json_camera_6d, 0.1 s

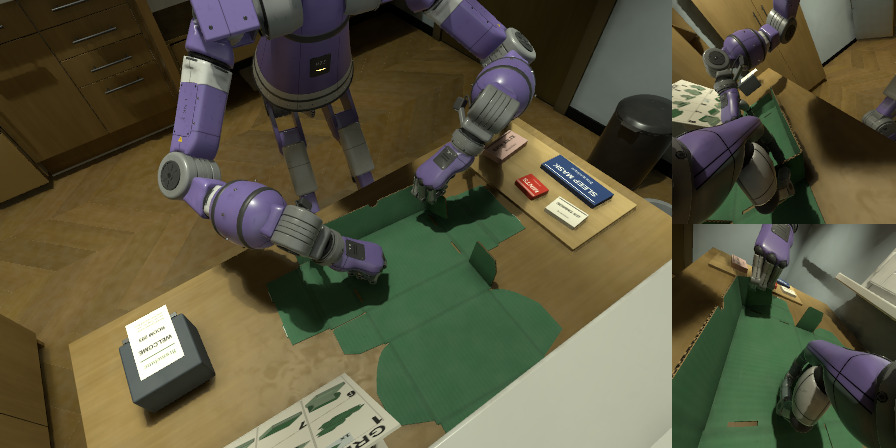R 58 102 811, 9 56 82, 100 -6 -7, 0, tips 18 43 106, 19 52 107, 6 45 63, -10 43 56. L 204 -59 862, 9 60 80, 88 -42 21, 0, tips 18 -36 107, 19 -50 108, 6 -45 70, -10 -40 61. Base. Camera 722, -9 -60 -79
{"right": {"position": [0.058, 0.102, 0.811], "rotation": [-0.009, -0.827, 0.562, 0.996, -0.059, -0.071], "gripper": 0.000, "thumb": [0.018, 0.043, 0.106], "index": [0.019, 0.052, 0.107], "middle": [0.006, 0.045, 0.063], "ring": [-0.010, 0.043, 0.056]}, "left": {"position": [0.204, -0.059, 0.862], "rotation": [-0.460, -0.684, 0.566, 0.883, -0.418, 0.214], "gripper": 0.000, "thumb": [0.018, -0.036, 0.107], "index": [0.019, -0.050, 0.108], "middle": [0.006, -0.045, 0.070], "ring": [-0.010, -0.040, 0.061]}, "base": [0.000, 0.000, 0.000]}

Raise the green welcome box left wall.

{"right": {"position": [0.058, 0.102, 0.811], "rotation": [-0.009, -0.827, 0.562, 0.996, -0.059, -0.071], "gripper": 0.000, "thumb": [0.022, 0.063, 0.090], "index": [0.023, 0.033, 0.093], "middle": [0.006, 0.044, 0.063], "ring": [-0.010, 0.043, 0.056]}, "left": {"position": [0.187, -0.065, 0.868], "rotation": [-0.476, -0.676, 0.562, 0.875, -0.430, 0.223], "gripper": 0.001, "thumb": [0.021, -0.059, 0.091], "index": [0.024, -0.031, 0.091], "middle": [0.006, -0.044, 0.068], "ring": [-0.010, -0.041, 0.059]}, "base": [0.000, 0.000, 0.000]}
